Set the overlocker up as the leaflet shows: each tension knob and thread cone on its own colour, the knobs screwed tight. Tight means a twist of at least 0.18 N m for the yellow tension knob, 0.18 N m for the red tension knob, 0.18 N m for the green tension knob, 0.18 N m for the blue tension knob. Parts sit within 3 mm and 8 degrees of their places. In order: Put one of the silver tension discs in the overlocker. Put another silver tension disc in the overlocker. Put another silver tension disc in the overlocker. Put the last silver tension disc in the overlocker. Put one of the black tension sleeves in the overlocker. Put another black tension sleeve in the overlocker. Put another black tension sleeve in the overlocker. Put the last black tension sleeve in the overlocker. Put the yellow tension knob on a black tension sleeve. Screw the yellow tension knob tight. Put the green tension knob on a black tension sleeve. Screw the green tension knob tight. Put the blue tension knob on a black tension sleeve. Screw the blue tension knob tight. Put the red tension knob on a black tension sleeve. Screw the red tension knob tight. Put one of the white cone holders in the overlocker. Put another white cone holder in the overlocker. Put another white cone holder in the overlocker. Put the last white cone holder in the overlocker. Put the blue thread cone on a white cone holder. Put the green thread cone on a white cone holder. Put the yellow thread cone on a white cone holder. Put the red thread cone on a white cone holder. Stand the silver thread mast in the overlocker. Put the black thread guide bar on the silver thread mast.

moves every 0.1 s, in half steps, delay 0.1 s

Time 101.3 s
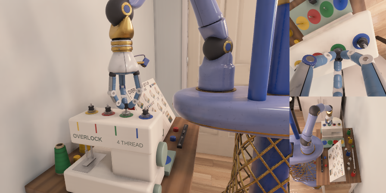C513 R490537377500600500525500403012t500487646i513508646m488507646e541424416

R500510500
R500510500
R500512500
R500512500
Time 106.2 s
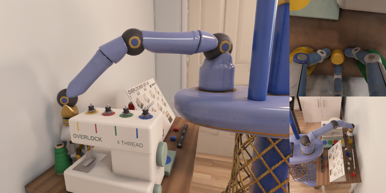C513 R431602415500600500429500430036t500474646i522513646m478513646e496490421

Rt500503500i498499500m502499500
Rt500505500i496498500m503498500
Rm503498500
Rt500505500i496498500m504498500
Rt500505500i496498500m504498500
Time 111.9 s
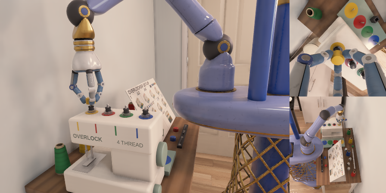C513 R461535388500600500600500492023t500481646i517510646m483510646e522435427

R501510502
R500510500
hold
R500500500i487490493m512490493
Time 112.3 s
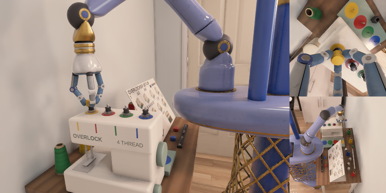C513 R461536388500600500600500491023t500481646i517509645m484510645e522436427

hold
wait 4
R500500500500548500500
R502502499500598500500
R501502497501614502500
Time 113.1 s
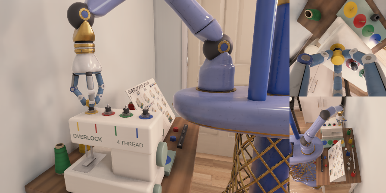C513 R461536388500600500594500467023t500480646i517509646m484510645e523435424

R501500497500614500500
R501500497498616501500
R501502497500614500500
R501502497500614500500
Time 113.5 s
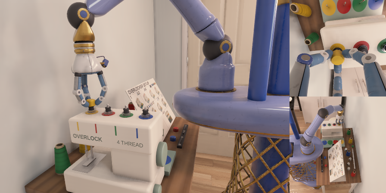C513 R461536388500600500536500407023t500480646i517509646m484509645e525434419

R499500498500616500500
R499500498500616500500
R501502497498614501500i487491493m511490493e511500469
R501502497498612501500
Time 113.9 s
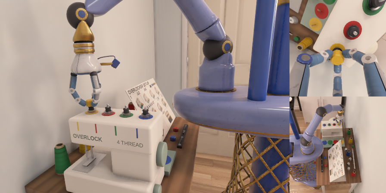C513 R460536388500600500451500413023t500480646i517509646m483509645e527434413

R499500498500614500500
R499500498500614500500
R499502498501614502500
R499502498501614502500
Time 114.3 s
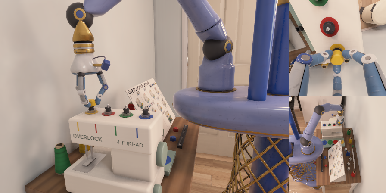C513 R460536388500600500404500471023t500480646i516509645m482509646e528434409

R499500498500614500500
R499500498498614501500
R499502498501614502500e512508467
R501502497501614502500
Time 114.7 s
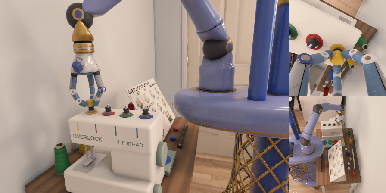C513 R460536388500600500422500563023t500480646i516510645m482509646e531436401

R501502497500614500500
R500502500500614500500
R502502499500614500500
R501502497501616502500i489489493m513490493
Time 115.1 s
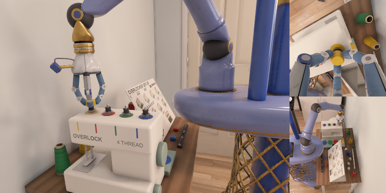C513 R460536388500600500497500600023t500481646i516510646m482509646e533438396

R501502497500606500500e511516465
R501500497500566500500
R499500498502522499500
hold
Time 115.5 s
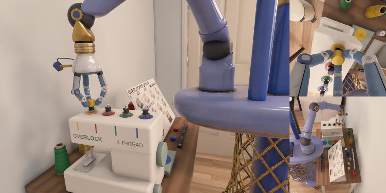C513 R461536388500600500556500583023t500481646i517510646m483510645e535440391

hold
R499502498500494500500t500510495i490492495m509492495
R499502498500490500500t500504499i497497499m503497499
R499500498500488500500t500499500i501500500m499500500
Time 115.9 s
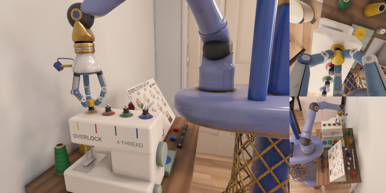C513 R461536388500600500555500584023t500481646i517510646m483510646e534440391

R499500498500480500500t500498500i501500500m499501500
R499502498500444500500t500498500i502500500m499501500
R500502500500406500500t500498500i502500500m498501500
R501500502500388500500t500497500i502500499
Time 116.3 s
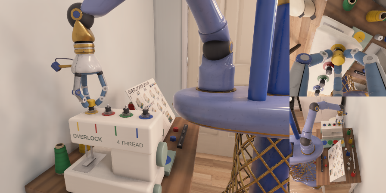C513 R460537388500600500526500596028t500478646i520512646m481511646e534438394

R501498502500386500500t500498500
R500498500499386498500i501500500
R500498500499388498500t500499500
R500498500500388500500i501501500m499501500
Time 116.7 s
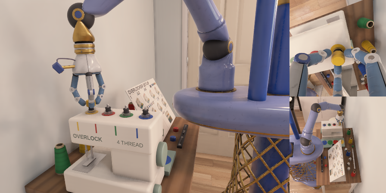C513 R461537388500600500444500583032t500476646i521512646m480512646e531436401

R501498502500388500500t500499500i501501500m498501500
R501500502499388498500
R500500500499388498500t500499500e490496522
R500500500500386500500i500500501
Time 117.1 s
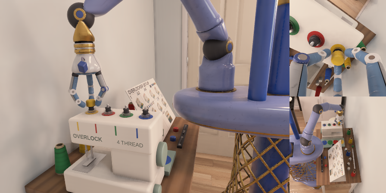C513 R461536388500600500401500512035t500475646i522513646m478513646e529434407

R500500500500386500500
R500500500500388500500
R500498500499388498500
R500498500499388498500
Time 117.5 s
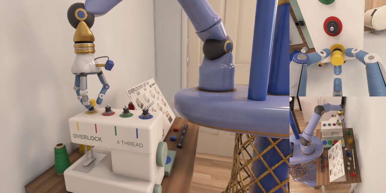C513 R461536388500600500427500432035t500474646i522513647m478513646e527434413

R500500500500388500500
R500500500500388500500
R500500500500386500500e492502520
R501500502500388500500
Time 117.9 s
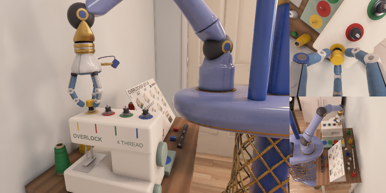C513 R461536388500600500503500400035t500474646i522513647m478513646e525434418

R500500500500388500500
R500500500500388500500
R500500500502386499500
R501498502502386499500
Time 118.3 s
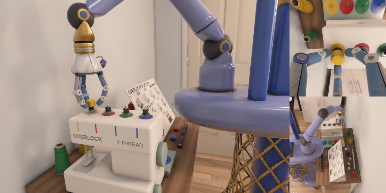C513 R461536388500600500578500437035t500474646i522513647m478513646e523435424

R501498502499388498500
R500500500499388498500
R500500500500396500500
R500500500500434500500
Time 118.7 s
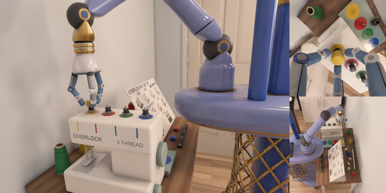C513 R460536388500600500598500517035t500474646i522513647m478513646e520437430

hold
hold
hold
R500500500500504500500t500504501i495497500m503498501
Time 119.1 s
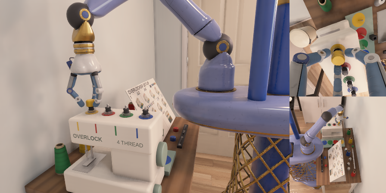C513 R460536388500600500593500536035t500474646i522513647m478513646e520437430

R500500500500508500500
R502500499500510500500t500505500i495497499m504498500
R502498499498510501500t500506500i499500500m505497500
R500500500498510501500t500506500m505497500
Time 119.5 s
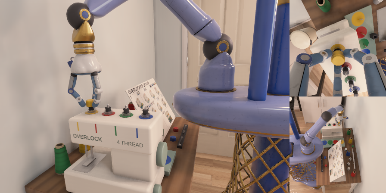C513 R461536388500600500595500530027t500479647i519511647m481511647e520437430

R500500500500520500500t500501499i497499499m501499499
R503500501500556500500t500506496i489494495m508495495e510494480
R503500501500592500500t500511494i482490491m514491492
R500498500500608500500t500512495
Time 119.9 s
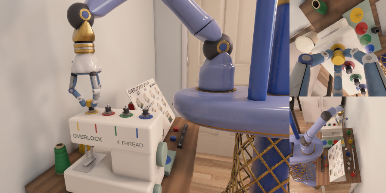C513 R461537388500600500600500499024t500480647i518510647m483510646e522436427

R500498500500610500500t500514494i483492491m515491492
R500498500500612500500t500515493i481490490m516489491
R502498499500612500500t500515493i480489489m517489490
R502498499500612500500
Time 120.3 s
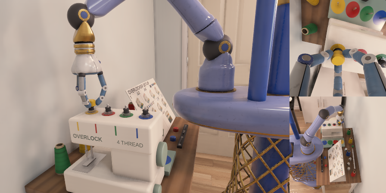C513 R461537388500600500566500425023t500481646i518510646m484510646e524434421

R500498500500612500500m517489490
R500498500500612500500
R502498499500610500500
R502498499500612500500e513498468
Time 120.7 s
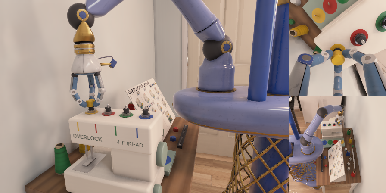C513 R461537388500600500487500401023t500481646i517510646m484510646e526434416

R502498499500612500500
R502498499500612500500
R502498499500612500500
R502498499500612500500
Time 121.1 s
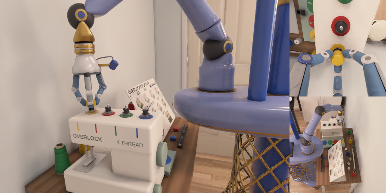C513 R461537388500600500417500445023t500481646i517510646m483510646e528434410

R502498499500612500500i482489490m517488490
R501498497500612500500
R501498497500612500500
R502498499500610500500e512504467
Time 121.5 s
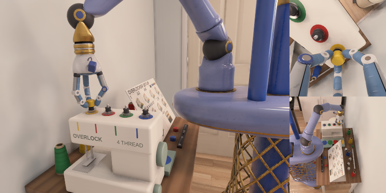C513 R461537388500600500404500526023t500481646i517510646m483510646e530435405

R501498497500610500500
R501498497501610502500
R501498497501612502500
R501498497500612500500
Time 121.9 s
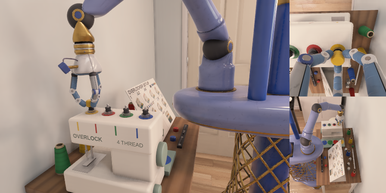C513 R461537388500600500455500589023t500481646i517510647m483510646e532436398

R501498497500612500500
R502498499500612500500i482487489m517487490
R502498499500604500500
R499498498500564500500
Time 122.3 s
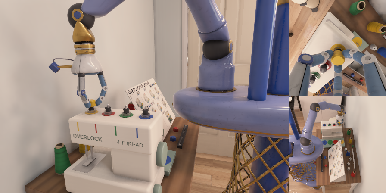C513 R461537388500600500538500593023t500481646i518510647m484510646e534439392

R499498498500522500500
hold
hold
R500500500500500500500i481488489m515486490
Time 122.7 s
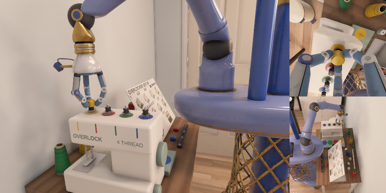C513 R461537388500600500555500583023t500481646i518510647m484510646e534439392

hold
hold
hold
R499498498500494500500t500513494i484490491m514489492
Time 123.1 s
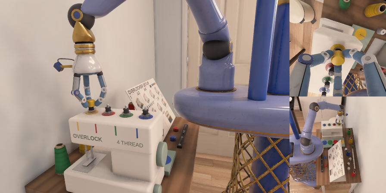C513 R461537388500600500556500583023t500481646i518510647m484510646e534439392

R499498498500488500500t500506498i493495497m506495497
R500498500500486500500t500499500i500499500m499500500
R500498500500478500500t500499500i501500500m499500500
R500500500500444500500t500498500i501500500m499501500
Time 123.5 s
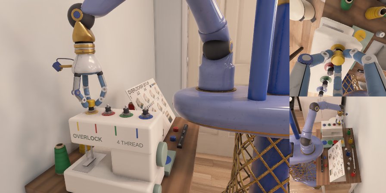C513 R461537388500600500546500589027t500479647i519512647m482511647e534439392

R500500500500406500500t500498499i502500499m499501499
R500500500500390500500t500495499i504501499m497502499
R501500502502386499500t500496500m497502500
R501498502502386499500i502501500m497502500
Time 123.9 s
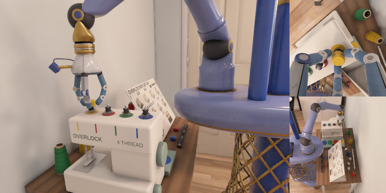C513 R461537388500600500471500596034t500475646i522512646m479512646e532436398

R500498500499388498500
R500500500499388498500m499500500
R500500500500386500500
R501500502500388500500e492496521
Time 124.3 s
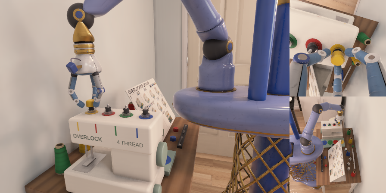C513 R461537388500600500408500540036t500474647i523512646m477513646e530434405

R501500502499388498500
R500500500499388498500
R498498501500388500500
R500498500500388500500
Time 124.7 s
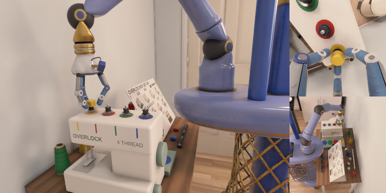C513 R460537388500600500410500457036t500474647i523512646m477513646e528434410

R500500500500388500500
R500500500499388498500
R501500502499388498500
R501500502500388500500
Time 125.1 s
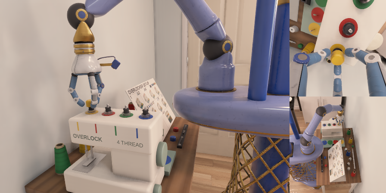C513 R460537388500600500473500404036t500474647i523513646m477513646e526434416

R500500500500388500500
R500500500500388500500e491502518
R500500500500388500500
R502500499500388500500
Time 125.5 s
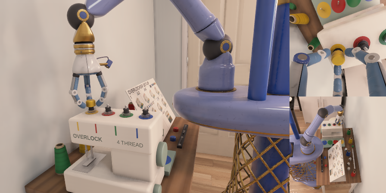C513 R461537388500600500555500417036t500474647i523513646m477513646e524434421

R500498500500386500500
R500500500500388500500
R501500502500388500500
R501500502500386500500
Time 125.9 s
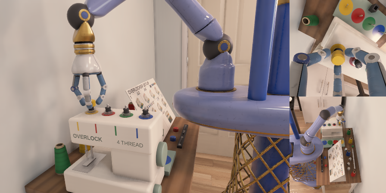C513 R461537388500600500599500487036t500474647i523513646m477513646e521436427

R500500500500394500500
R500500500500436500500
R500498500500478500500
hold
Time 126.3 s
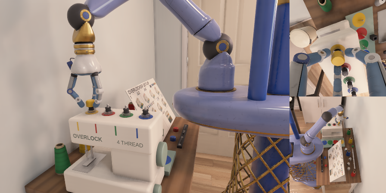C513 R461537388500600500593500537036t500474647i523513646m477513646e519437431

hold
R500500500500506500500t500503500i498499500m502499500
R500500500500508500500t500505500i496498500m504498500
R500500500500508500500t500505500i496498500
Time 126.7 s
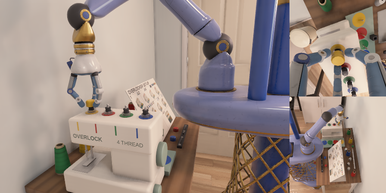C513 R460537388500600500594500534032t500477647i521512647m479512646e519437431

R501500502500510500500t500505500i496498500m504498500
R501500502500512500500t500505500i496498500m504498500
R500500500500520500500t500500499i500501500m501500500
R500500500500554500500t500506497i493496496m506496497
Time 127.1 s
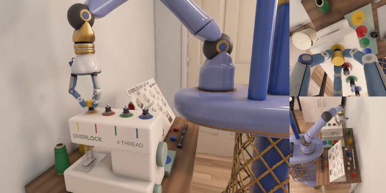C513 R460537388500600500597500524026t500480647i519510647m481511647e520437430

R502500499500592500500t500511495i485492492m513492493
R500500500500610500500t500515493i480490489m518488489
R500498500500612500500m517488490e515492468
R500498500501612502500i482491490
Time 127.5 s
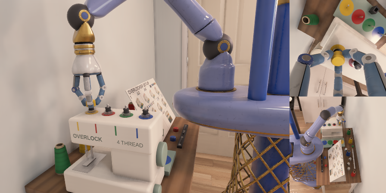C513 R461537388500600500587500450023t500482646i517510646m483511646e522435425

R500498500501612502500m516487491
R500498500500612500500m515487491
R500498500500612500500
R500498500500612500500
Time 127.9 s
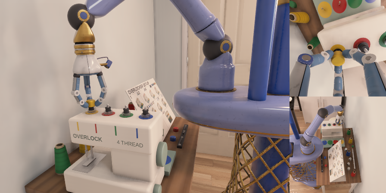C513 R461537388500600500530500405023t500481646i517510646m483511646e524434420

R500498500500610500500
R500498500500612500500
R500498500500612500500
R500498500501612502500
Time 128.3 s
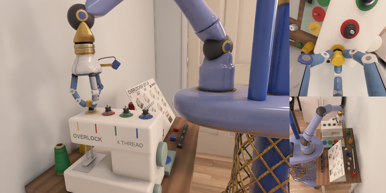C513 R461537388500600500439500421023t500481646i517510646m483511646e527434414

R500498500501612502500e513500468
R498498501500610500500
R498498501500610500500
R500498500501612502500
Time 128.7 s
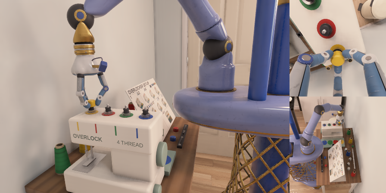C513 R461537388500600500400500493023t500481646i517509646m483510646e529434408

R501498502501614502500i483491491m515487490
R501498502500612500500
R501498502500612500500
R500498500501612502500e512508467
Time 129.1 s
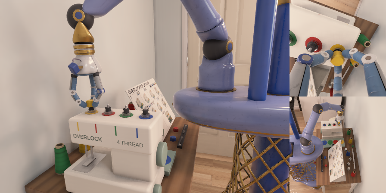C513 R460537388500600500430500571023t500481646i517509646m483510646e531435402

R500498500501612502500
R502498499500612500500
R503498501500612500500
R502498499500612500500
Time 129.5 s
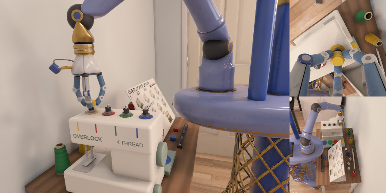C513 R460537388500600500507500600023t500481646i517509646m483510646e533437396

R502498499501604502500
R502498499501564502500m515486490
R502498499500522500500
hold
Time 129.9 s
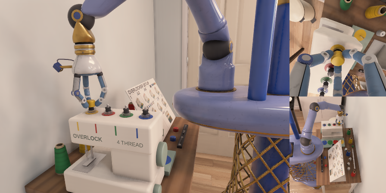C513 R460537388499600500554501584023t500481646i517510646m483510646e534439392

hold
R502498499500494500500t500510496i489494495m509491495
R502498499500490500500t500503499i496498499m503497499
R502498499502488499500t500499500i501500500m500501500
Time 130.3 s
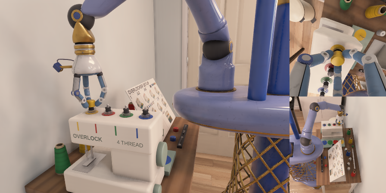C513 R460537388500600500552501585024t500481646i517510646m482510646e534439392

R502498499502480499500t500499500i501500500m499501500
R502500499500442500500t500499499i501501499m499501499
R500500500500404500500t500498499i501500499m498501499e494492521
R501500502500386500500t500497500i502501499m498501500
